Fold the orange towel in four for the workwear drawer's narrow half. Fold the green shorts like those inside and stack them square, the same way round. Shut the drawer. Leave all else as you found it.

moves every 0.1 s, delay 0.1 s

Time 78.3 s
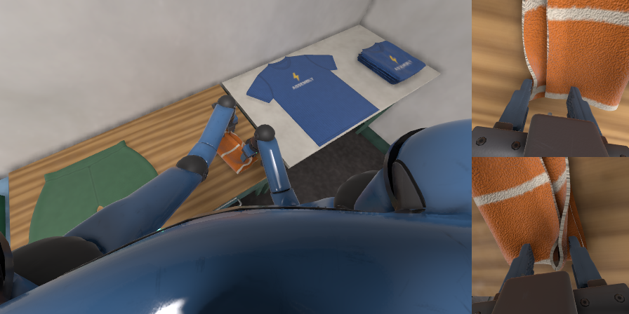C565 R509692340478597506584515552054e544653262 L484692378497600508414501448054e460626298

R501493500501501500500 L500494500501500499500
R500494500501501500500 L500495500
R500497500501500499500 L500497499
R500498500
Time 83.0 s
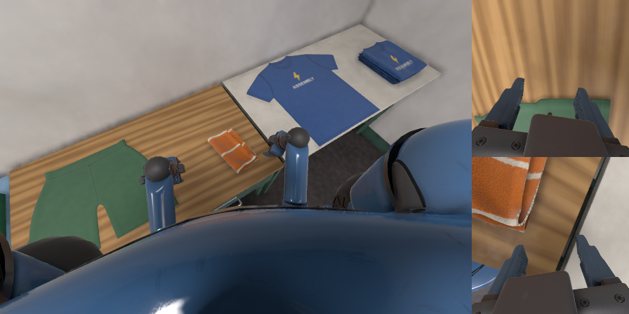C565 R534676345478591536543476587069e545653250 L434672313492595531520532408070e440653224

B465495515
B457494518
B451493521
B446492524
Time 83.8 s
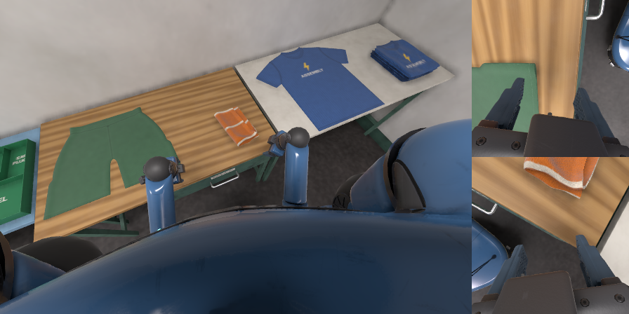C565 R534676345478591536543476587069e544653253 L434672314492595532520533408070e439653228

B432489530
B433490530
B434490529
B438491526
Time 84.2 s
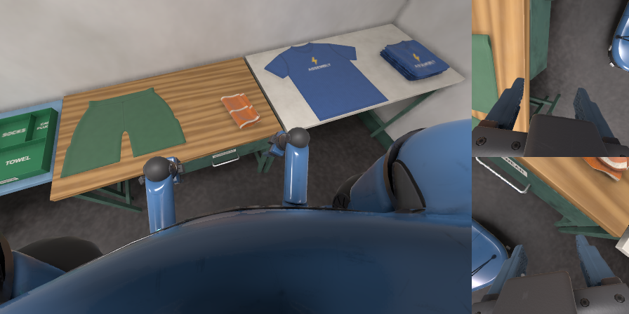C565 R534676346478591536543476587069e544653254 L433672314492594532520533408070e438653228

B442491525
B448492523
B454493520
B460495517
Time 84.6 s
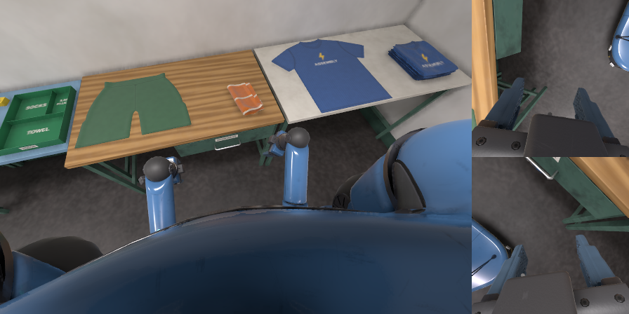C565 R534676346478591536543476587069e544653254 L433672314492594532520533408070e438653228

B468496514
B476497511
B485498507
hold
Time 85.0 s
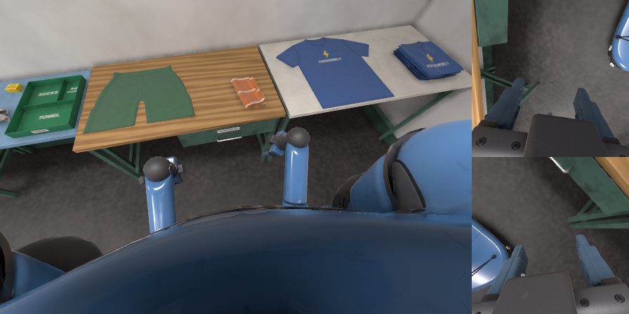C565 R534676346478591536543476587069e544653253 L433672314492594532520533408070e439653226

hold
hold
hold
hold
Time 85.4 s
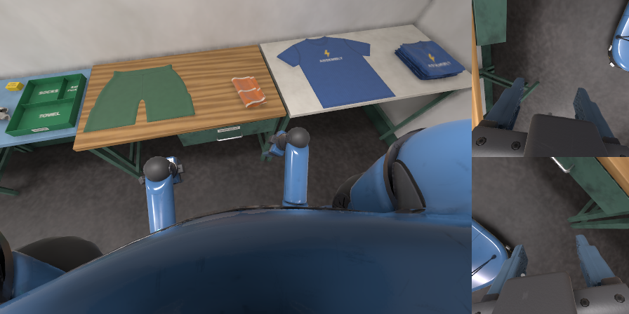C565 R534676345478591536543476587069e545653250 L434672314492594532520533408070e440653223

hold
hold
hold
hold
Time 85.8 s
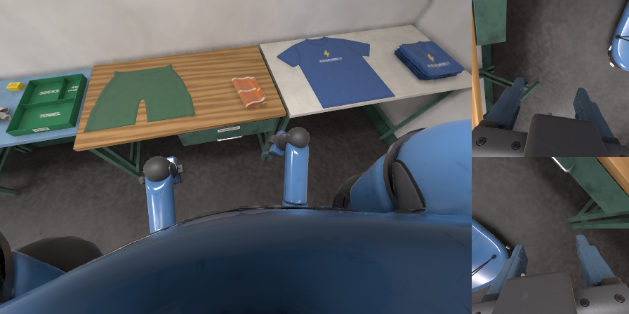C565 R534676346478591536543476587069e545653251 L433672314492594532520533408070e439653225

hold
hold
R500504499e500504500 L500504499e500504500
R500512499e500512500 L500512499e500512500
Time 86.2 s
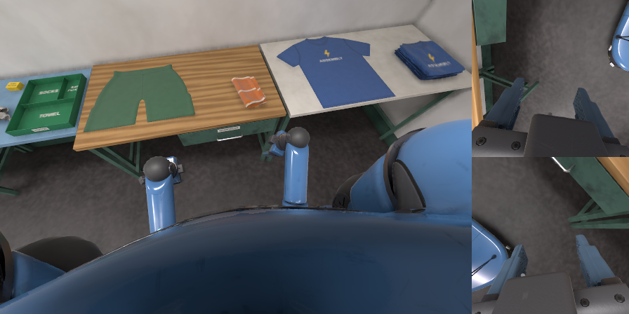C565 R534676346478591536543476587069e545653251 L433672314492594532520533408070e439653224

R500519500e500519500 L500519500e500519500
R500524501e500521499 L500524501e500521499
R500525501e500521498 L500525501e500520498
R500522500e500520499 L500522500e500520498
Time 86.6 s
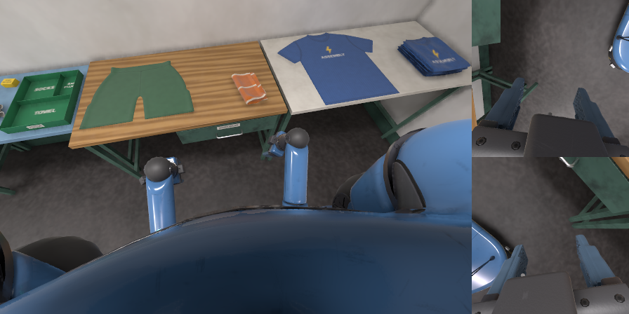C565 R534677346478591536543476587069e545652250 L433673314492594532520533408070e439652223

R500518499e500520500 L500518499e500520500
R500512499e500519503 L500512499e500520503
R500504500
hold
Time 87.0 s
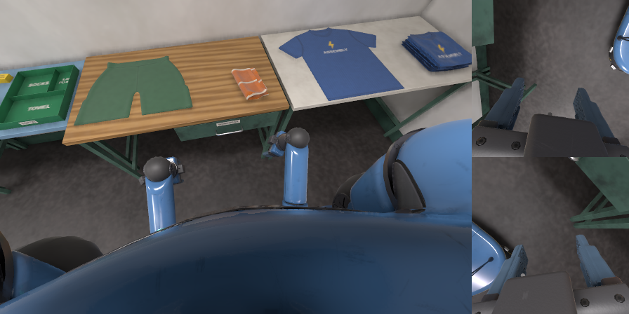C565 R534676346478591536543476587069e545653251 L433672314492594532520533408070e439652224

hold
hold
hold
R496502501501499499500 L497500499
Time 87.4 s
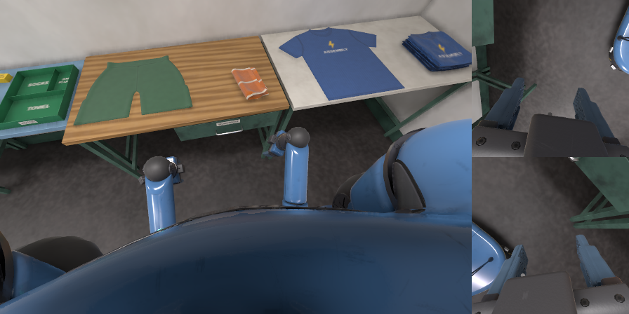C565 R534676346478591536543476587069e545653251 L433672314492594532520533408070e439653224

R491504504503498498497 L493500498500499500500
R484507507505497497500 L488500496500498499500
R478510510506496497500 L484500495500497499500
R474512512507495496500 L481501494500497499500
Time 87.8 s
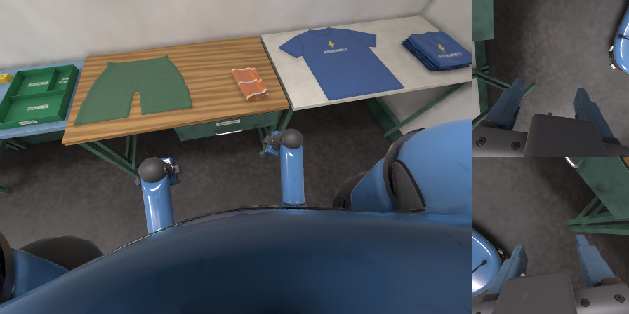C565 R529678348480589540539470587067e545653250 L429672313492595532522533408070e440653223

R472514514508494495493 L479501493501497499500
R472514516509494495500 L478501493501497499500
R473514517510494495496 L478501493500497499500
R475515517509494495500 L479500493500497499500
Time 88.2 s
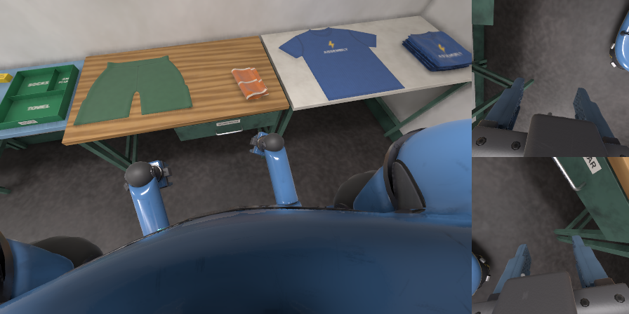C565 R517684355483586549528457586055e547653251 L420672310492594532527533409070e443652222

R476515517509494495496 L479500494500496499500
R477515518509494494500 L479501494500496499500
R478515519509494494497 L480501494500497499500
R479515520509494495500 L480500494500497499500
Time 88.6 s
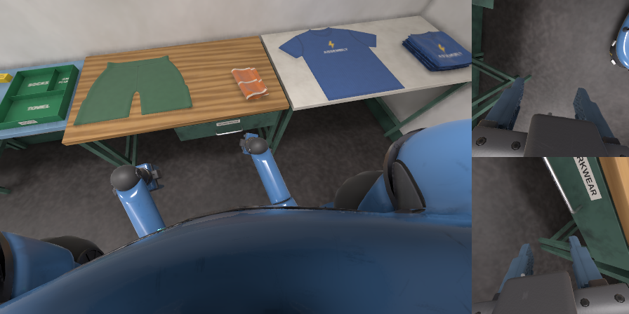C565 R506691363485580559516443581048e546654254 L411673307493595532532532411070e445652223

R480516519509494495496 L480500494500497499500
R481516520509494495500 L480500494500496499500
R483516520509494495496 L481500494500496499500
R484516521509494495500 L481500494500497499500
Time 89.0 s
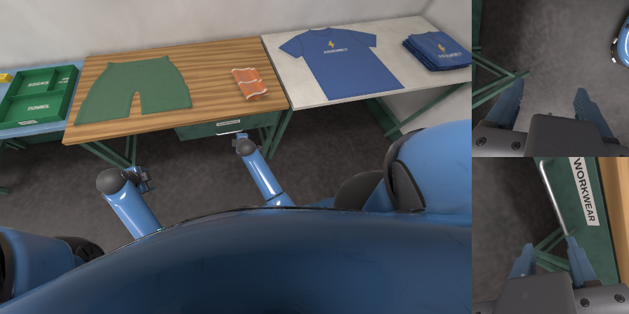C565 R498698372486572568504432573040e544654260 L402673305493595532537532413070e446653226

R485516521508494495497 L481500495501497499500
R486516522508494494500 L482500495501496499500
R487517522508494495500 L482500494500497499500
R489517522506496497500 L482500494500497499500
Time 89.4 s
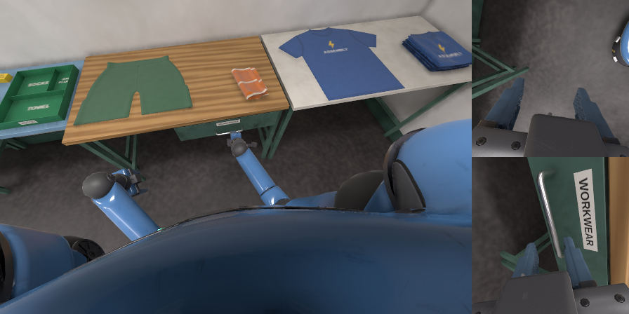C565 R491706381485564575491424564037e539653268 L394673302493594532542532415070e445653229

R490517522503498498500 L482500495500496499500
R491517521 L485500496500497499500
R493515519 L487499496500498499500
R496511514 L490499497500498499500
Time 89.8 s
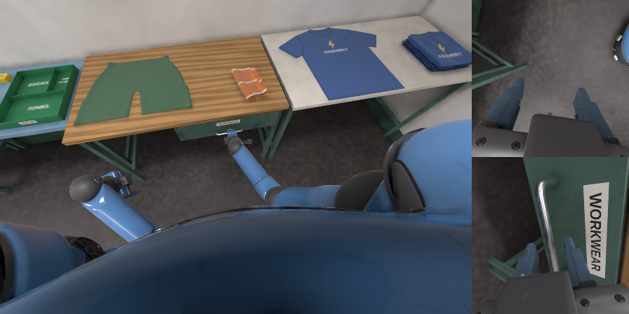C565 R487714391484562577487421560037e533650279 L387673300494594532546531417070e443653233

R498507509 L494500498
R499504503 L497500499
hold
hold
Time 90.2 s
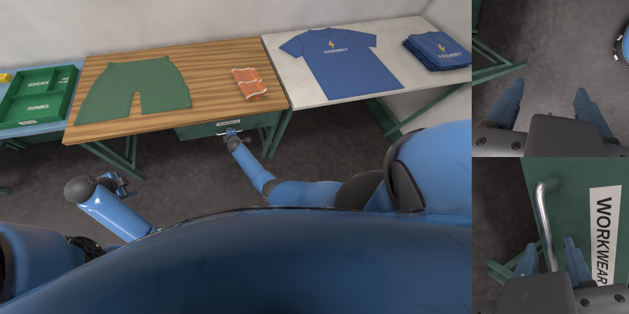C565 R486716394484562577487421560037e530648285 L384673300494595532548531418070e442653234

hold
R500500500500500500463
hold
hold
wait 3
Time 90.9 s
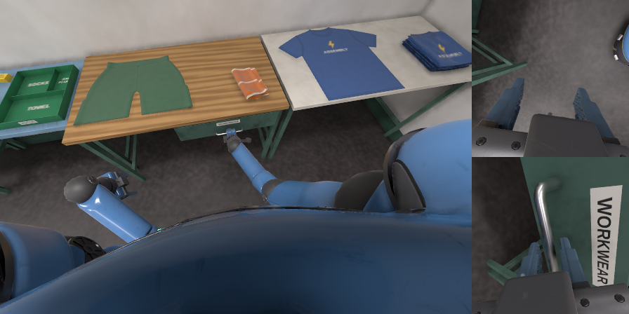C565 R486716394484562577487421560020e530648285 L384673300494595532548531418070e442653234

hold
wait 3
R501500498
R501500496
R502500493
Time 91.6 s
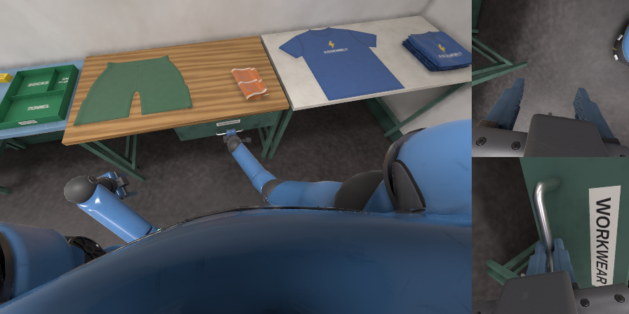C565 R486716394484562577488421560012e530648284 L384673299494595532548531418070e442653234

R503500488
R504500482
R505500477
R505500475
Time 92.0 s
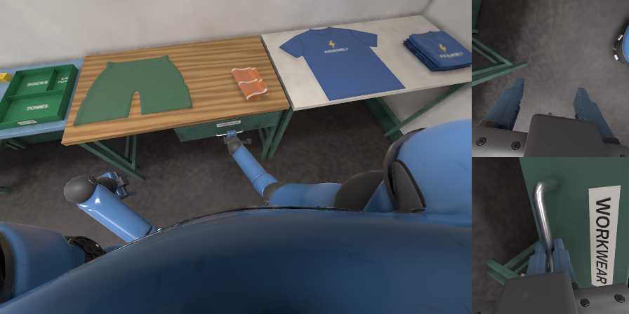C565 R487716391484561578488421560012e532649281 L384673299494595532548531418070e442653233

R505500476
R505500477
R505500477
R505500476
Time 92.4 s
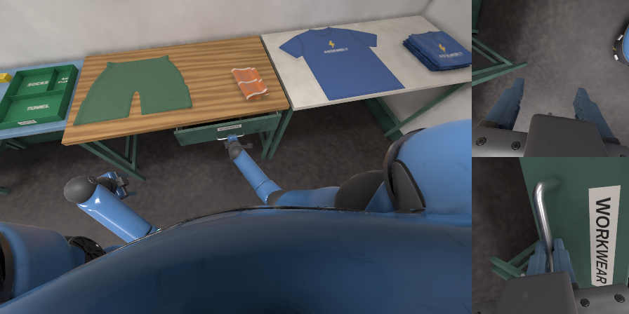C565 R488716384484561578488421560012e535651275 L384673299494595532548531418070e442653233

R505501476
R505501476
R506501476
R506501476
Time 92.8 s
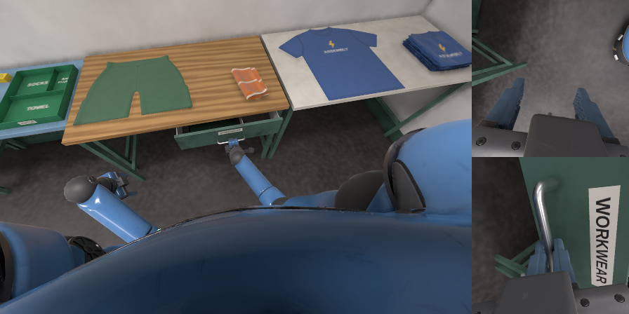C565 R489716378484561578488421560012e538652269 L384673299494595532548531418070e442653233

R505501476
R505501476
R505501476
R506501476
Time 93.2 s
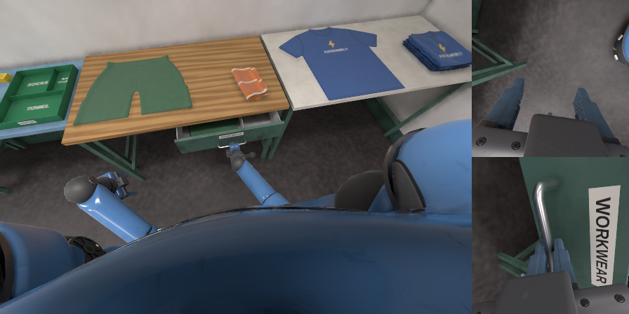C565 R490716371484561578488421560012e541653263 L384673299494595532548531418070e442653233

R506501476
R505501477
R505501476
R506501476
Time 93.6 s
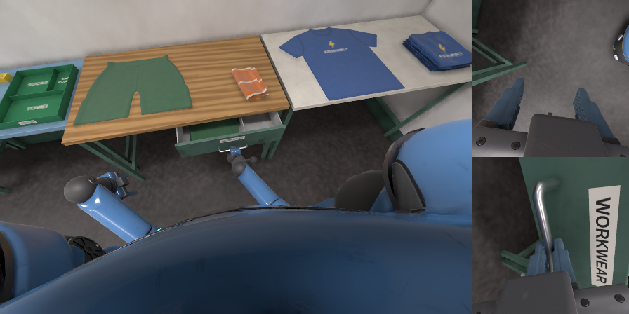C565 R492716364484561578488421560012e544654258 L384673299494595532548531418070e442653233

R506501476
R505501477
R506501476
R506501476
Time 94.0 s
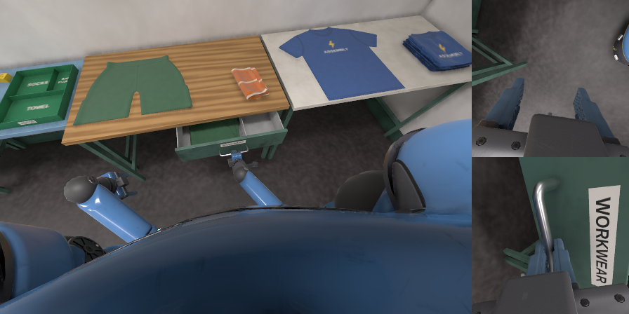C565 R493716358484561578488421559012e548653253 L384673299494595532548531418070e442653233

R506501476
R506501476
R506501476
R506501477
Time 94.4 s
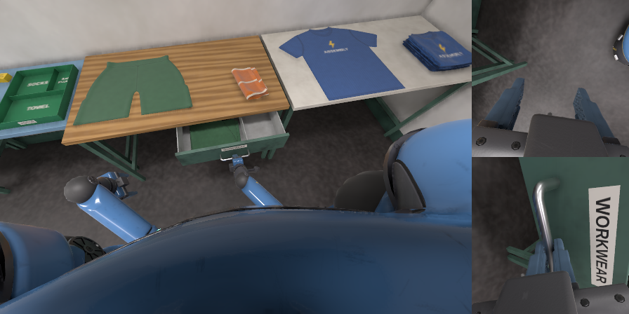C565 R494716351485561578488420559012e552653248 L384673299494595532548531418070e442653233

R506501477
R505501477
R505501478
R505501481
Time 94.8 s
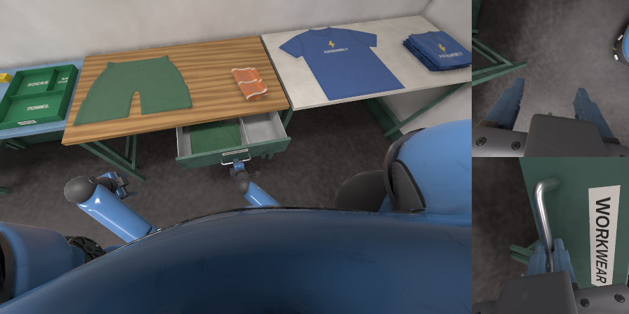C565 R496716345485561578488420559012e556652245 L384673299494595532548531418070e442653233

R504501485
R503501488
R503501490
hold
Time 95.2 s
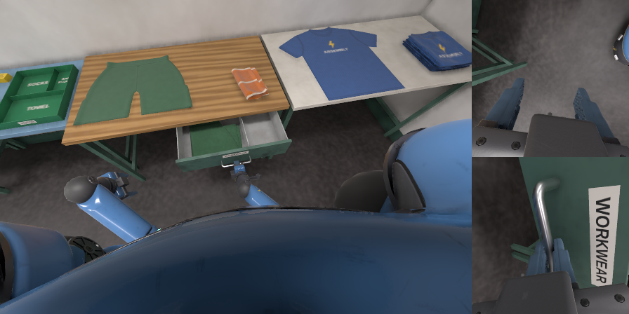C565 R496716342484561578488420559012e558652244 L384673299494595532548531418070e442653233

hold
R503501490
R504501488
R504501486
R504501485
R504501486
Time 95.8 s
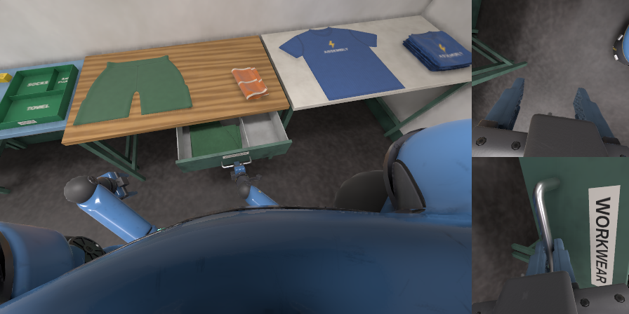C565 R497716340484561578488421559012e560651243 L384673299494595532548531418070e442653233

R504501487
R504501487
R504501486
R504501485
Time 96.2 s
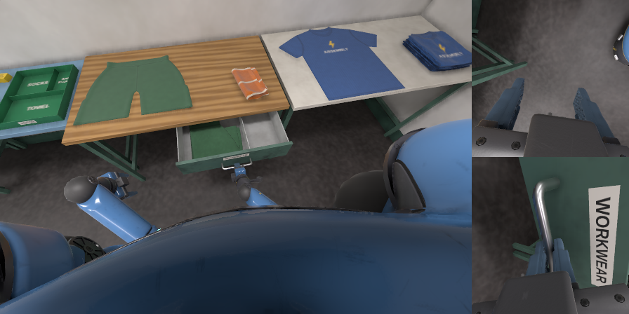C565 R497716338484561578488420559012e561651242 L384673299494595532548531418070e442653233

R504501485
R504501486
R504501487
R504501487
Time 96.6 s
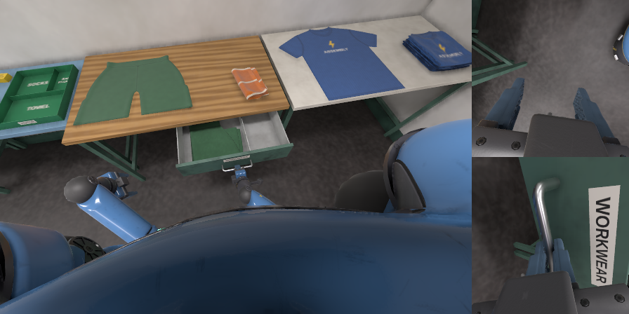C565 R497716335485561578488420559012e563650241 L384673299494595532548531418070e442653233

R504501486
R504501486
R504501486
R504501486
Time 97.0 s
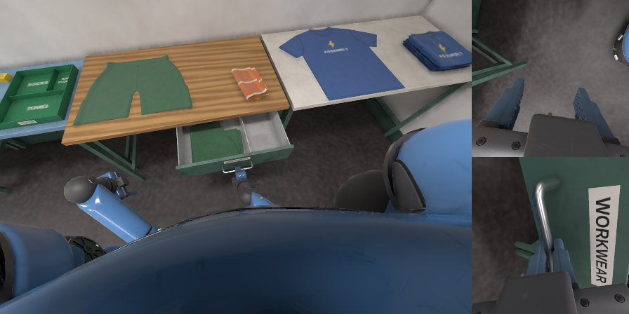C565 R498716333485561578488420559012e565650241 L384673299494595532548531418070e442653233

R504501487
R504501487
R504501487
R504501486
